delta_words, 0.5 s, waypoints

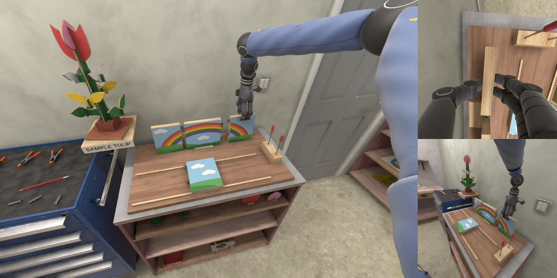R 180 495 811, 0 100 0, 23 0 -97, 15, tips 0 -18 176, 15 20 178, -15 19 178. Base. Head -9 39. Camera 687, 0 63 78, 100 0 0

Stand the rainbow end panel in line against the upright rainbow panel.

R left 4 up 5 near 1 tipnear 1 close 15t500527487i500478491m500476490 B500500500
